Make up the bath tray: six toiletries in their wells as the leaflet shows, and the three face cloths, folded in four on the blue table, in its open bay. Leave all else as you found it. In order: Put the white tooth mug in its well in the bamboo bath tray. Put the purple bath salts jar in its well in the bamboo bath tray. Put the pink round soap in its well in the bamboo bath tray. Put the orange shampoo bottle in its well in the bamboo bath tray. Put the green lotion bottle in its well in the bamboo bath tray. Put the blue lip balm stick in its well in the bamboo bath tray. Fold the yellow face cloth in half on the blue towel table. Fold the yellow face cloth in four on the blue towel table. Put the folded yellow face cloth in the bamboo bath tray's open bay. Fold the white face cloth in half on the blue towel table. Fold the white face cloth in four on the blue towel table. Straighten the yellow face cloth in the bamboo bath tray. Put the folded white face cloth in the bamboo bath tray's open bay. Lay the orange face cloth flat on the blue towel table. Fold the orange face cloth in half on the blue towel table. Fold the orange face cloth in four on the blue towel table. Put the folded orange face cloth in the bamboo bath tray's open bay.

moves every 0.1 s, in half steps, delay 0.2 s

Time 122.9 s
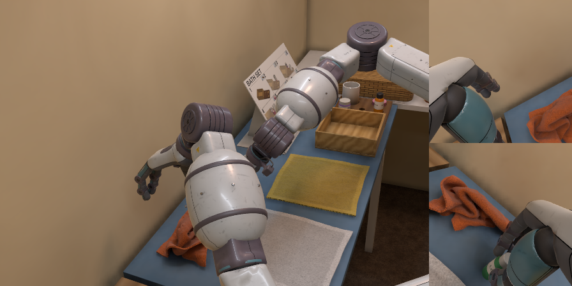C531 R497710511500600500402500522021t521537653i530578654m506578655e604625584 L465668471501600501592500461119t522514652i530370654m506370654e518672365

Rt500504499m500497499
hold
hold
R500480500t500505499
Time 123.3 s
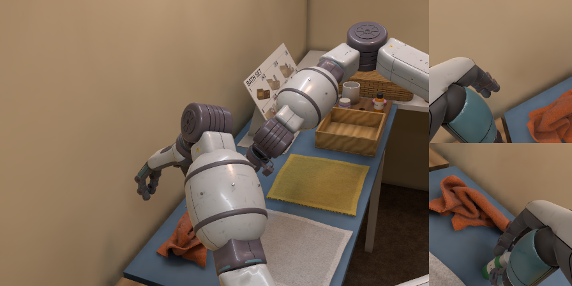C531 R497710511500600500402500522020t522538653i530577654m506578655e604625584 L465668471501600501592500461119t522514652i530370654m506370654e518672365

R502458501
R503428502e517466503
R508414507e521462503
R524416523503502499500e538462514
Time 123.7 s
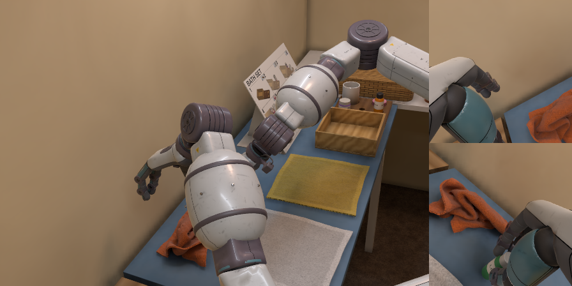C531 R498705511500600500402500522019t522538653i530577654m506578655e605621584 L465668471501600501592500461119t522514652i530370654m506370654e518672365

R545434539
R564462554501504498500
R572484563498506499500t500506499i500496500
R576498565498506499500i500496499e587510549
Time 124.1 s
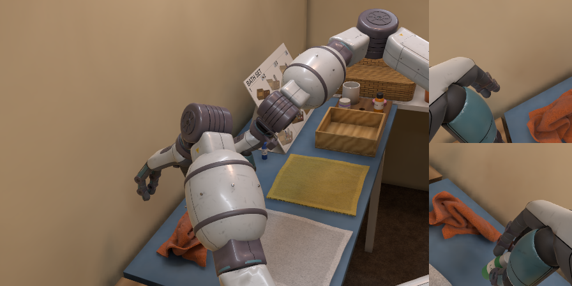C531 R504690516500600501403499523019t522538653i530577654m506578655e616614589 L465668471501600501592500461119t522514652i530370654m506370654e518671365

R576498565500506500500t500507498e588514544
R577498563501506498500m500497499e590514541
R577498563501506498500e593514538
R577498563501504498500e595518535
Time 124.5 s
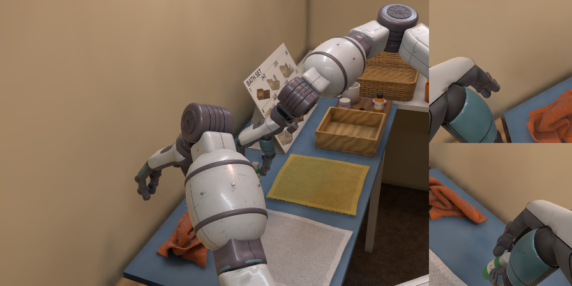C531 R519689529499600500404499527019t521538653i530577654m506578655e634617598 L465668471501600501592500461119t522514652i530370654m506370654e518672365

R576498565501504498500e599522532
R576500565501506498500e599526528
R574500564501506498500
R574498564501506498500
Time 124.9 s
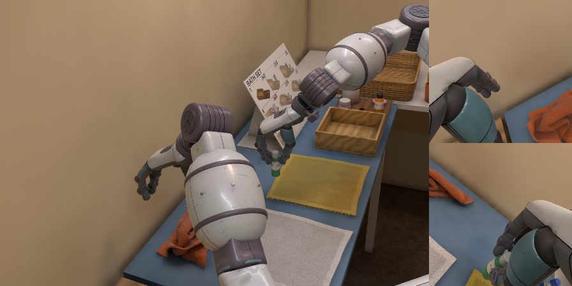C531 R535688542500600500405500530019t521538653i530577654m505578655e654621605 L465668471501600501592500461119t522514652i530370654m506370654e518672365

R577498563
R577498563500504500500
R577498563500506500500
R576498565
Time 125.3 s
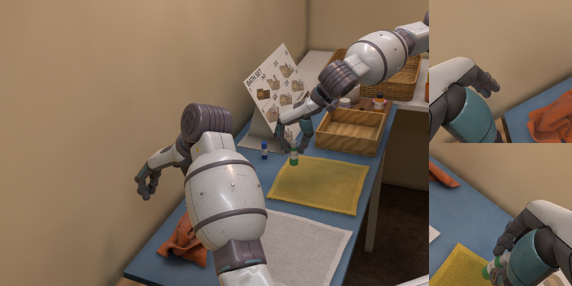C531 R550688554500600501406500534019t521538653i530577654m505578655e676628608 L465668471501600501592500461119t522514652i530370654m506370654e518672365

R576498565499506497500
R573498566499506497500
R572496568501506498500
R570496571
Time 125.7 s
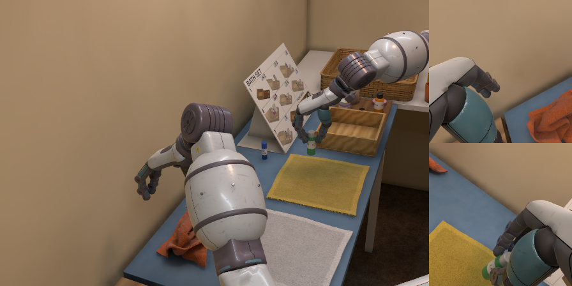C531 R565688567500600500407500537019t521538653i530577654m505578655e698638607 L465668471501600501592500461119t522514652i530370654m506370654e518672365

R567496574
R566496575501502498500
R563494576501504498500e572554474
R563492576e567548471
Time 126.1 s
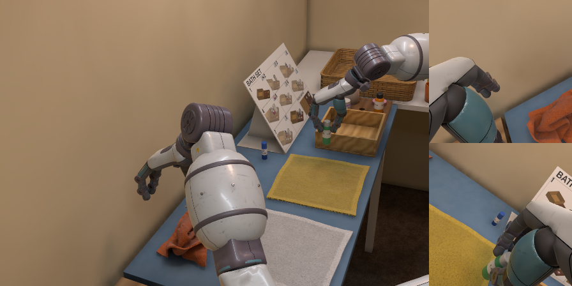C531 R579687582500600500408500539019t521538653i530577654m505578655e716651602 L465668471501600501592500461119t522514652i530370654m506370654e518672365

R563492576500504500500e563544469
R565494577e560544467
R565494577e550540468
R562492578501502498500e541536472
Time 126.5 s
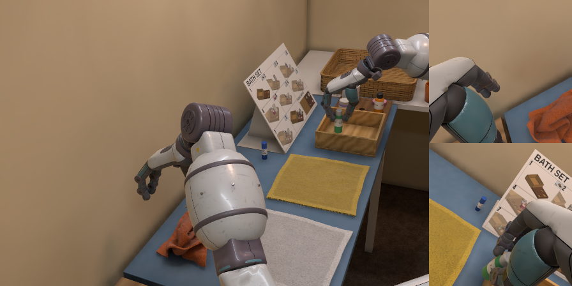C531 R592686597499600500409500541019t521538653i530577654m505578655e729661596 L465668471501600501592500461119t522514652i530370654m506370654e518672365

R563494576501504498500e538534473
R563494576e535530474
R563492576
R563492576501502498500
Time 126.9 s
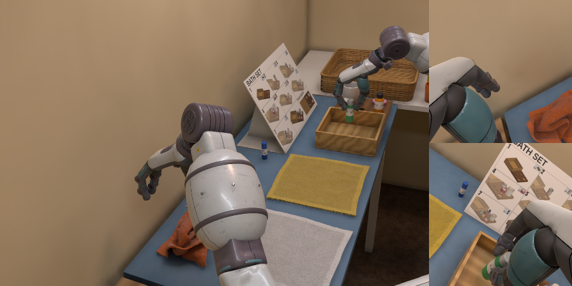C531 R605685613500600500410500543019t521538653i530577654m505578655e738668590 L465668471501600501592500461119t522514652i530370654m506370654e518672365

R563494576500504500500
R563494576
R563494576501504498500e518512485
R563492576e513508489
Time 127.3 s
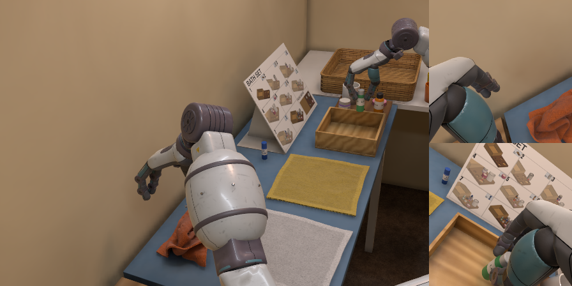C531 R618683628500600500410500544019t521538653i530577654m505578655e742674586 L465668471501600501592500461119t522514652i530370654m506370654e518672365

R561498575501504498500e513508489
R556518568e515514485
R548544558e517518482
R530572537e518518480
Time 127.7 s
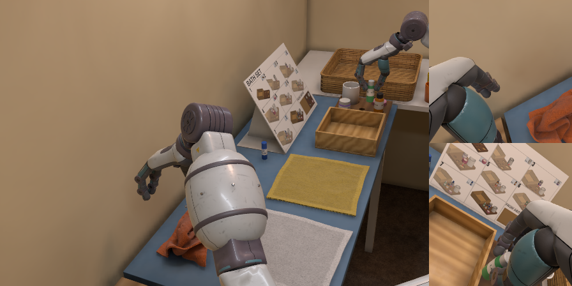C531 R631683643500600500411500546019t521538653i530577654m505578655e745676583 L465668471501600501592500461119t522514652i530370654m506370654e518672365

R514586517e523520476
R502578501
R500558500
R498530499t499506499m501496499
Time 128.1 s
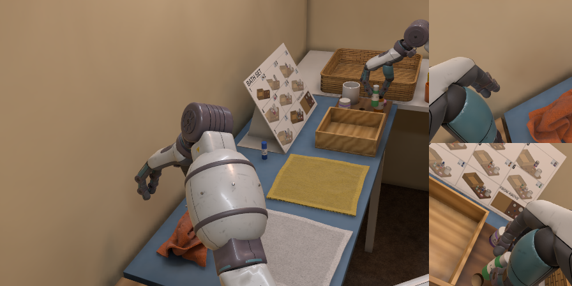C531 R636697650500600500411500547019t521538653i530577654m505578655e749680579 L465668471501600501592500461119t522514652i530370654m506370654e518672365

hold
hold
hold
Rt500504499i499498500m500497499
